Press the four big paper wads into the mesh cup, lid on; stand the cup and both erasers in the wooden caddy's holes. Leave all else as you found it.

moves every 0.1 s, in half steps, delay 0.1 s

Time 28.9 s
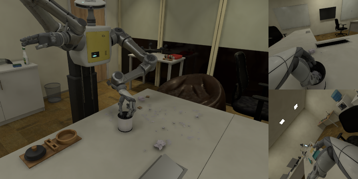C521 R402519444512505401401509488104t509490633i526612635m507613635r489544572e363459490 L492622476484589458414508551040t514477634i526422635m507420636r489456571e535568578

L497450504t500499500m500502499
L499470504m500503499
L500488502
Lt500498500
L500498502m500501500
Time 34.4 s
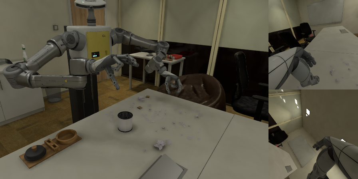C521 R498555420570552452552416485104t509490633i526612635m506613635r489544572e368571463 L570605520505590456400508505038t514477634i526422635m507422635r489456571e563551629

R555642462587554485500e611584525
R558646496579550492500e613568525
R560638525572546498500e613554525
R560620547563542503500e611540525
R555598560554540505500e605526526
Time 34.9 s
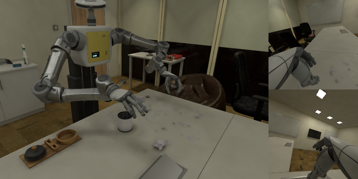C521 R512594416559575470519452414104t509490633i526612635m506613635r489544572e395588469 L570605520505590456400508505038t514477634i526422635m507422635r489456571e563551629

R550574565544536505500e599514524
R544556566536534505500e592506521
R536540563527530506500e582500519
R530526555519526506500e570498518
R523516548513522505500e560494516
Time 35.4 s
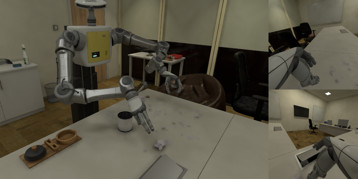C521 R524612432549585482490485402104t509490633i526612635m506613635r489544572e417591475 L570605520505590456400508505038t514477634i526422635m507422635r489456571e563551629

R517510538509516504500e547494512
R512504529507512504500e537494510
R507502518506508501500e525496507
R502500511
hold
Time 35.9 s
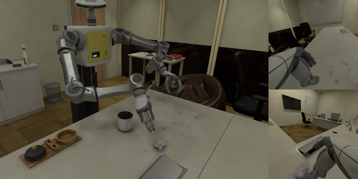C521 R528614440545588482478492403104t509490633i526612635m506613635r489544572e424590477 L570605520505590456400508505038t514477634i526422635m507422635r489456571e563551629

hold
hold
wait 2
R498496500
hold
R498496502
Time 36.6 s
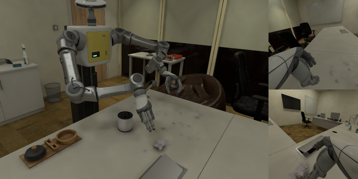C521 R528614440545588483478492403104t509490633i526612635m506613635r489544572e424590477 L570605520505590456400508505038t514477634i526422635m507422635r489456571e563551630

hold
hold
R504522499t501504501i500498501m500498500
R511550496t500503501i500499500m500499500
R513566495500502502500t500510502i499495501m500496500r500500499
R515570495t500501500i500501500m500499500r500499500e519510518
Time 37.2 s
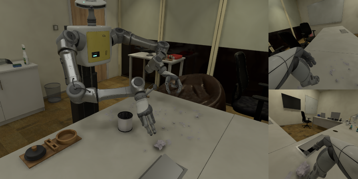C521 R530623439544588482478492403099t509494634i525607637m506611635r489544571e426592479 L570605520505590456400508505038t514477634i526422635m507422635r489456571e563551629

R513562495i500503499r500499500e517508516
R509546496t499507501i500501500m500495501r500500499e515506515
R504524501t500498500i500504499m500499500r500501500e510504510
R500506502t500499500i500503499e505500503
Rt499505500i500501500m500498500r500500499
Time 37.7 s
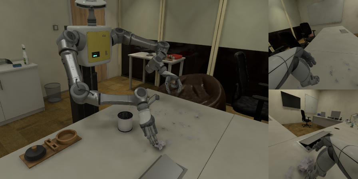C521 R533634438544588482477492403095t510497635i525608636m506608636r489544571e428594482 L570605520505590456400508505038t514477634i526422635m507422635r489456571e563551629

Rt500515501i500495501m500493500r500500497
R498498500t500517501i500493501m500491500
Rt499491498i500501499m500503500r500500502
R500500500t498489498i501509498m501500500
R509518496t499493498i501508497m500497500
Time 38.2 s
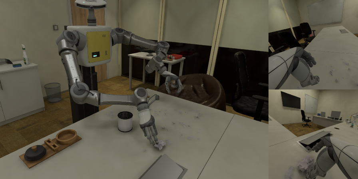C521 R533634438544588482477492403088t510500635i525603637m507605636r489544571e428594482 L570605520505590456400508505038t514477634i526422635m507422635r489456571e563551629

R520536492498500498500t501505499i501501498m500490499
R522540490t502509500i500495499m500489500
R518534493t502510500m500489500
R509520498t502510500i500494499m500489500
Rt502511500i500492499m500489500
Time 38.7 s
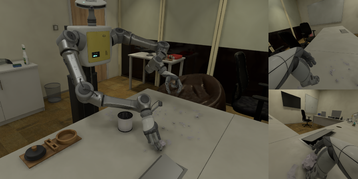C521 R538643436545588482477491403069t512510634i525600636m507589635r489544572e434594486 L570605520505590456400508505038t514477634i526422635m507422635r489456571e563551629

Rt502510500i500490500m500489500
Rt502510500i500490500m500489500
Rt501509500i500490500m500489500
Rt501509500i500489500m500489500
Rt502510500i500489500m500494499
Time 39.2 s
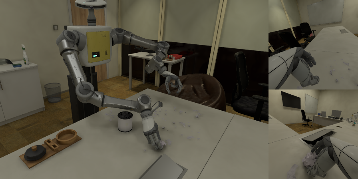C521 R538643436545588482477491403042t514521634i525584635m507574636r489544572e434594486 L570605520505590456400508505038t514477634i526422635m507422635r489456571e563551629

Rt502511500i500489500m500493499
Rt502511500i500489500
R498494502t501505500i500494500
R498476502t501506499i500494499
R500456502t501504499i500498500r500500499
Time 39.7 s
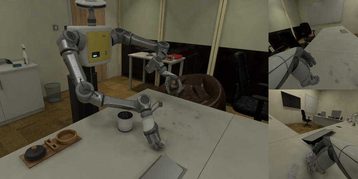C521 R537642436545588481477491403026t515529635i526572636m507570636r489544572e434594486 L570605520505590456400508505038t514477634i526422635m507422635r489456571e563551630

R500448500m500497499r500500498e505482485
R498454500i500499500e505482485
R498472500r500500498e506490493
R498490502m500496499e506496499
hold
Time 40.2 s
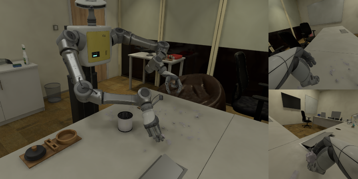C521 R538633436545588481477491403024t515530635i526571636m507570636r489544569e433591483 L570605520505590456400508505038t514477634i526422635m507422635r489456571e563551630

Rr500500499
R498496502
R490478508
R480458516500496502500
R463444529502492502500
R451436541501490504500e456500475
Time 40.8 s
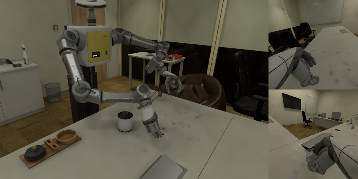C521 R534625439544588483480491402024t515530635i526570636m507569636r489544568e428592480 L570605520505590456400508505038t514477634i526422635m507422635r489456571e563551630

R443432548501488504500e452498474
R441434551501488504500e453498478
R433450558503488507500e450502484
R428464563503486507500e447508489
R425480566503486505500e442514496
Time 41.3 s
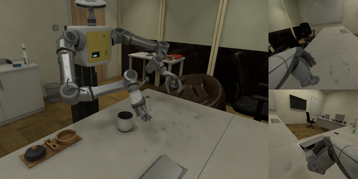C521 R517611454542590489491492401024t515530635i526570636m507569636r489544568e413593475 L570605520505590456400508505038t514477634i526422635m507422635r489456571e563551630

R423494566501486504500e440516502
R423502568501488506500e442516504
R423506566503488507500e443516507
R428514563503488507500e443516509
R438522555503490505500e449516512
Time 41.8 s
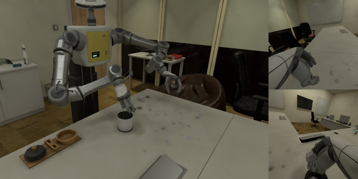C521 R497612472540592494503493400024t515530635i526570636m507569636r489544568e397597477 L570605520505590456400508505038t514477634i526422635m507422635r489456571e563551629

R460532535502494502500
R482536517502496502500
R497522505
hold
R498500502
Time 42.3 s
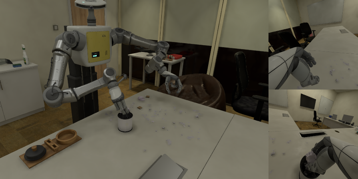C521 R492618477538592497507494400024t515530635i526570636m507569636r489544568e391600479 L570605520505590456400508505038t514477634i526422635m507422635r489456571e563551629

hold
hold
R500498502
hold
hold
R500498502
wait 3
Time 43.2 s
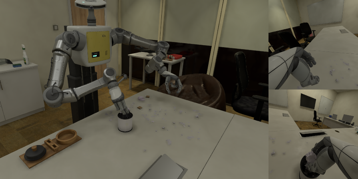C521 R492618477538592497507494400024t515530635i526570636m507569636r489544568e391600479 L570605520505590456400508505038t514477634i526422635m507422635r489456571e563551629

R500514500498500500500m500498499
R498530500t500500499i500502499m500502499r500500501
R498534500t499496500i500505500m500506500r500500503
R498524500t499495500i500505500m500507500e491502502
R498514502i500504500m500505500e496498499
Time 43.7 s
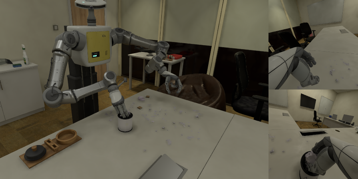C521 R493624476538592496507493400030t515528634i526574635m507573636r489544570e389601481 L570605520505590456400508505038t514477634i526422635m507422635r489456571e563551629

Rm500504500
Rt499496500m499505500
R498500500
R498480500t499495500m499506501
R498456500i500499500
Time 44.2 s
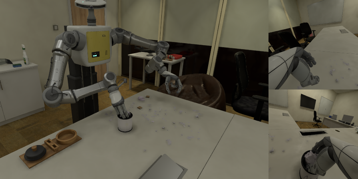C521 R492623476538592496507493400036t514525634i526577635m506577635r489544571e389601481 L570605520505590456400508505038t514477634i526422635m507422635r489456571e563551629

R500444502t500499500m500501501
R499450504t500501500m500498500e518486483
R500470502t500502500
hold
hold
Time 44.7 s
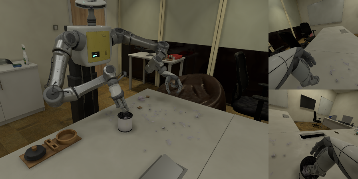C521 R492614476538592496507493400036t514525634i526576635m506577635r489544571e392598478 L570605520505590456400508505038t514477634i526422635m507422635r489456571e563551629

R498498502
hold
R499498506500498500500t500498500i500503500m500502500
R505500527500490500500t499495500i500506500m500505500
R511504553500482498500t499491500i500509500m500509500
R518506579500474498500t498489500i500510500m500510500
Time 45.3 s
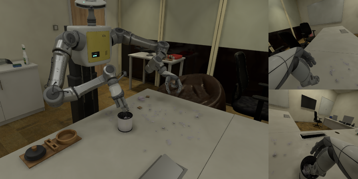C521 R493614480539592498511493401042t514522634i526580635m506580635r489544571e393599479 L570605520505590456400508505038t514477634i526422635m507422635r489456571e563551629

R521506596500468500500t498489500i500511500m500511500e522510511
R523506605500464500500t498489500i500511500m500511500e527508508
R525506607500462498500t498489500i500511500m500511500e528510512
R525508607500460500500t498489500i500511500m500511500e532510515
R525508607502462500500t498489499i500511500m500511500e536510515
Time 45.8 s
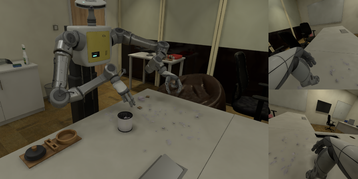C521 R499616504538592508538493408073t511507634i526595635m506596635r489544571e399602482 L570605520505590456400508505038t514477634i526422635m507422635r489456571e563551629

R525508607502462498500t498490499i500510500m500510500e540510516
R523508607502462498500e540508516
R525508607502462498500e543506519
R525508609502462500500e547504522
R525510607502460500500e549504522
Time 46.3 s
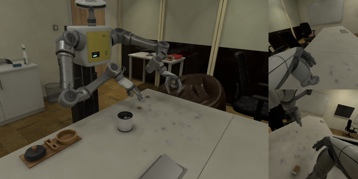C521 R507619536533592522570493429100t509493633i526609635m507609635r489544571e412605488 L570605520505590456400508505038t514477634i526422635m507422635r489456571e563551629

R525512605502462498500e550502523
R525516605502462498500e550500523
R524520603500464498500e550498527
R523534588500472500500e539504528
R520548570502480500500e525510530
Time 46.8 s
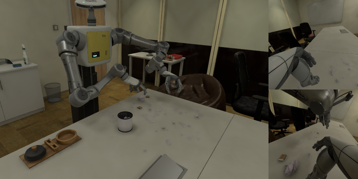C521 R514623564524592532589492456100t509493633i526609635m507609635r489544571e426606496 L570605520505590456400508505038t514477634i526422635m507422635r489456571e563551629

R517548546e509512524
R511542527502496498500
R504524511
R500508502
R498500500500500500500
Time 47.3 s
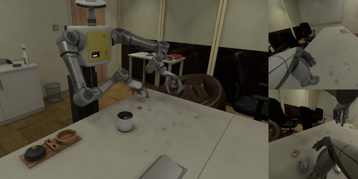C521 R518633573521592534592493462100t509493633i526609635m506609635r489544571e427608500 L570605520505590456400508505038t514477634i526422635m507422635r489456571e563551629

hold
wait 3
R496498499
R496498497
hold
hold
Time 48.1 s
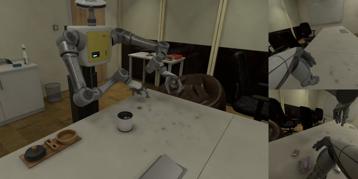C521 R518633573521592534592493462100t509493633i526609635m506609635r489544571e426608500 L570605520505590456400508505038t514477634i526422635m507422635r489456571e563551629

hold
R496520509t501505500i500496500m500497500
R496540518t501508501i500493500m500493500
R500544520t502511500i500490500m500490500
R501536516t502511500i500490500m500489500e497508514
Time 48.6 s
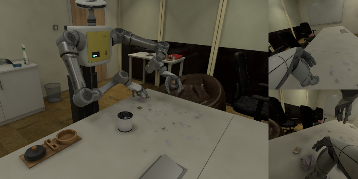C521 R518640576521592534592493462085t510501634i526602635m506602635r489544571e425611504 L570605520505590456400508505038t514477634i526422635m507422635r489456571e563551629

R500522508t502511500i500490500m500489500
Rt502510500i500489500m500489500
Rt502511500i500489500m500489500
Rt502511500i500489500m500489500
Rt502510500i500489500m500489500
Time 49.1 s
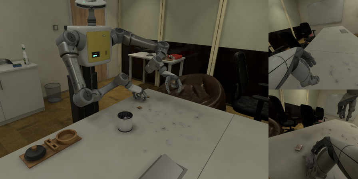C521 R518643577521592534592493462052t513517634i526585636m506585635r489544571e425611504 L570605520505590456400508505038t514477634i526422635m507422635r489456571e563551629

Rt501509501i500489500m500489500
Rt501509501i500489500m500489500
Rt501509500i500489500m500489500
Rt502511499i499493499m500494499
Rt500501499i499494499m500493499
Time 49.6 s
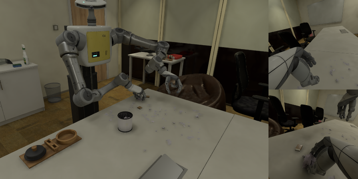C521 R518643577521592534592493462031t514524635i526571636m507573637r489544571e425611504 L570605520505590456400508505038t514477634i526422635m507422635r489456571e563551629

Rt501506499i499497499m500497498r500500499
R498494502m500497499
R498476502r500500498
R498456500
R498450500
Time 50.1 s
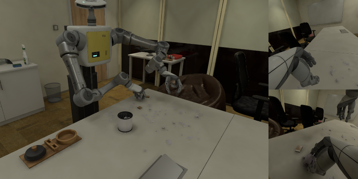C521 R518639577521592534592493462029t514526635i525569635m507572636r489544569e426610504 L570605520505590456400508505038t514477634i526422635m507422635r489456571e563551629

R498456502r500500499e520486490
R498472502e516488491
Re507496495
hold
hold
